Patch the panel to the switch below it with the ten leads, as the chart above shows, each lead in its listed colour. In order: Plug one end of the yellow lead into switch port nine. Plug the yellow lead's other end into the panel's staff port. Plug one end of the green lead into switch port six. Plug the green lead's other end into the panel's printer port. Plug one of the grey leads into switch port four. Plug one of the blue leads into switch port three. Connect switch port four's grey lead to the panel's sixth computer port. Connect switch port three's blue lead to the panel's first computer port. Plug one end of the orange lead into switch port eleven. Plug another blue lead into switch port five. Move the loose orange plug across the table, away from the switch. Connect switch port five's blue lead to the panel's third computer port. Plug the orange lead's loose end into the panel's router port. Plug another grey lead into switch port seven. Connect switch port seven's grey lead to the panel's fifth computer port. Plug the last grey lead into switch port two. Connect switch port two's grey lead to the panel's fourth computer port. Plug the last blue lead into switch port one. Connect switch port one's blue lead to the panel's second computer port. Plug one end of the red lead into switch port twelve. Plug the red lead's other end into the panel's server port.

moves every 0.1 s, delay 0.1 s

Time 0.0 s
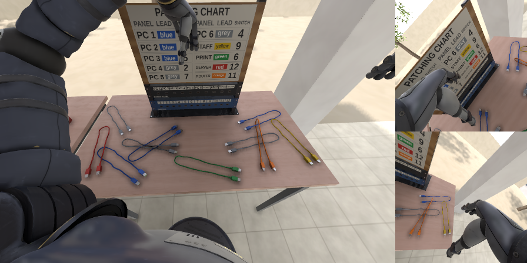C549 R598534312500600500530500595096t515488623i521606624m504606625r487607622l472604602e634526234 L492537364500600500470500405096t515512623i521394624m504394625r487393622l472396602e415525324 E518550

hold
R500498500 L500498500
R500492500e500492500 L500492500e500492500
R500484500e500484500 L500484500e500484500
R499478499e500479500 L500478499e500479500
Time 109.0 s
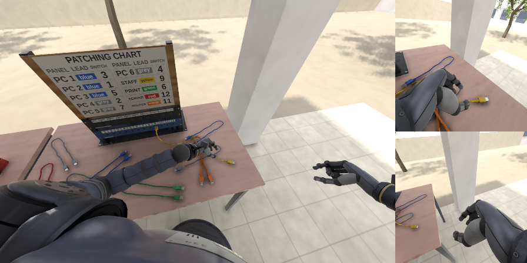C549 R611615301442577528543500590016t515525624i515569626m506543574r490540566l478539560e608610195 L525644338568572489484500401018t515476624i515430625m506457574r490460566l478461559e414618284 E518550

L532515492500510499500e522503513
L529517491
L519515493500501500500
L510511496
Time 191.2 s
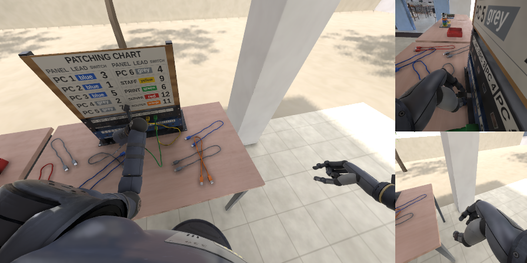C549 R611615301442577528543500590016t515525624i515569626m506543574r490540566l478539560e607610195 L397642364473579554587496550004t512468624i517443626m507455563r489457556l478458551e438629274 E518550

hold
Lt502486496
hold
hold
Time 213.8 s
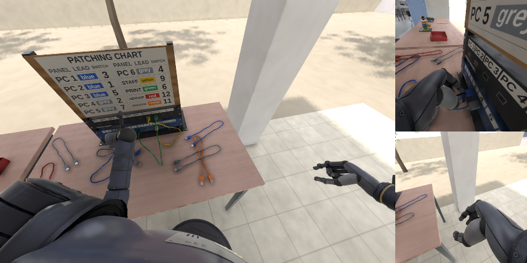C549 R611615302442576528543500590016t515525624i515569626m506543574r490540566l478539560e607610196 L390643364483576562596500526000t512461624i516444625m507456566r490459558l479459553e430630264 E518550

L500500510t505480491i504521490m500500499r500499500
R499501505 L499500502t504494497i502508496m500501503r500500503l501501503
L499498496t503509500i500492500m500501507r499499506l500501504
L501495495t502514501i499487501m500500506r500501507l500502507
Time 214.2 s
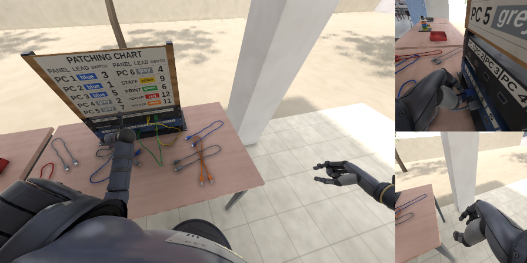C549 R611615301442577528543500590016t515525624i515569626m506543574r490540566l478539560e608610195 L390643362483576563597500525000t513461624i516444625m507456564r490459558l479459552e430630261 E518550

L502490492500503500500t501516501i498486501m500500503r500500504e493498490
R500500500 L500486487500507500500t500509501m500500502r500500502l500501504e487497483
L499484486500512500500i500497500m500500502r500500502e482496476
L499485488500516500500i500501500m500500502e478493473
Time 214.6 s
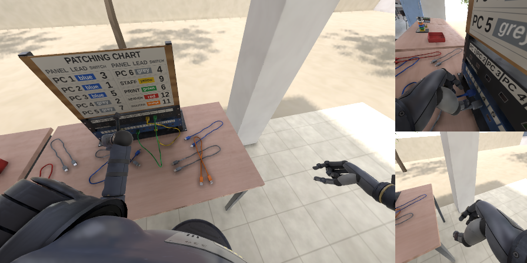C549 R611615301442577528543500590016t515525624i515569626m506543574r490540566l478539560e607610195 L390639358487575564598500520018t515476624i515430625m507457570r490459564l479461559e427629256 E518550

L500486490501519500500t500499500m500500502e475490472
L501486490501519500500m500500502r500501501e473488472
L501486490500519500500
R500499499 L501486492500520500500
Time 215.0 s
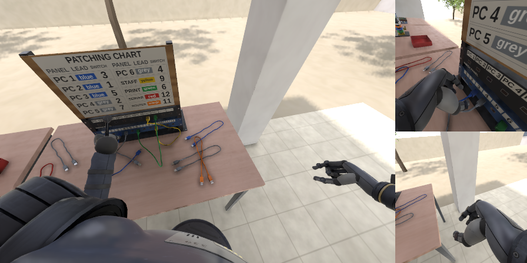C549 R611615301442577528543500590016t515525624i515569626m506543574r490540566l478539560e608610195 L391633353504575566600500494017t515476625i515431626m507457573r490459566l478461560e417625244 E518550

L502486493501520499500
L502486493501519499500
L502486492500519500500
L503486493500519500500e470471482
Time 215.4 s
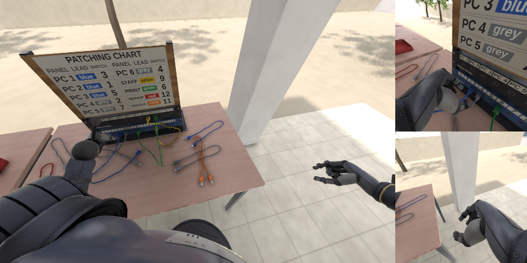C549 R611615301442577528543500590016t515525624i515569626m506543574r490540566l478539560e608610195 L393627350524575562594500465017t515476625i515431626m507457574r490460566l478461560e405617234 E518550

L504486493501519499500e471469484
L505488493501519499500e474469485
L507490492500519500500e477469487
R501500500 L508492491500519500500e479468489
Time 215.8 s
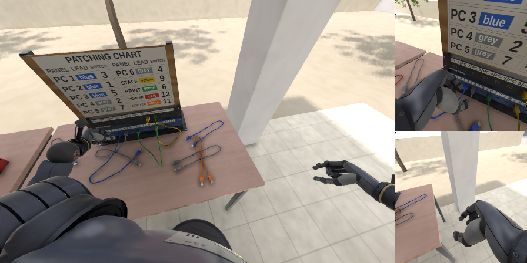C549 R611615301442577528543500590016t515525624i515569626m506543574r490540566l478539560e608610195 L396621346541574553580500439017t515476625i515431626m507457574r490460566l478461560e393604227 E518550

L509496491500519499500e485475491
L509501491500518499500e494489494
L509506491500519499500e501500498
L508510492500519499500e502503501
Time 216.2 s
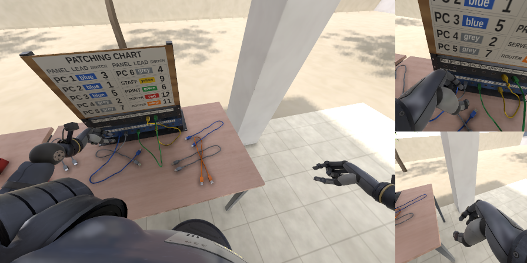C549 R611615301442577528543500590016t515525624i515569626m506543574r490540566l478539560e608610195 L400619342554574540559500420017t515476625i515431626m507457574r490460566l478461560e386594223 E518550

L507512494501519499500e503508506
L506514496501520500500e502509510
L505515497500520500500e498505513
L505515497500519500500
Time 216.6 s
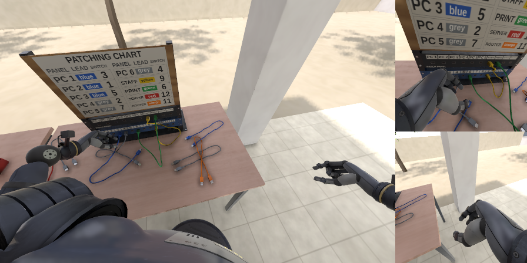C549 R611615301442577528543500590016t515525624i515569626m506543574r490540566l478539560e608610195 L403624339564573523534500406017t515476625i515431626m507457574r490460566l478461560e387597225 E518550

L505516497500519499500
L504516498500519499500
L504516499500519500500
L504516499500519500500
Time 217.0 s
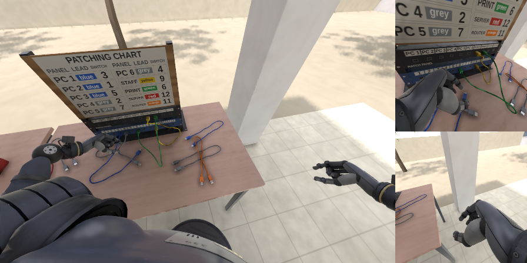C549 R611615301442577528543500590016t515525624i515569626m506543574r490540566l478539560e608610195 L406631337569572504505500400017t515476625i515431626m507457574r490460566l478461560e385598233 E518550

L504516499500519500500
L504516499500519500500
L504516499500519500500
L504516499500519500500
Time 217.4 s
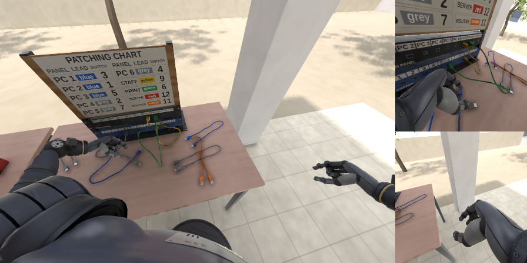C549 R611615301442577528543500590016t515525624i515569626m506543574r490540566l478539560e608610195 L407638335567572484476500403017t515476625i515431626m507457574r490460566l478461560e384599243 E518550

L505517499499517500500
L506520498499514500500
L507521497500510500500
L506519496
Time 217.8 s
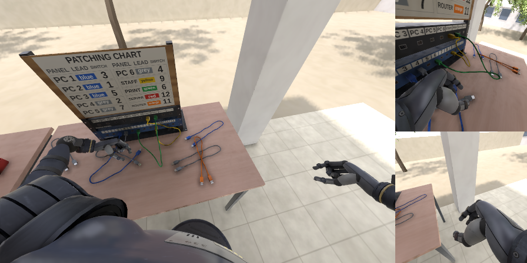C549 R611615301442577528543500590016t515525624i515569626m506543574r490540566l478539560e608610195 L409646334561572467452500412017t515476625i515431626m507457574r490460566l478461560e383600254 E518550

L505513496
L502506498
hold
hold
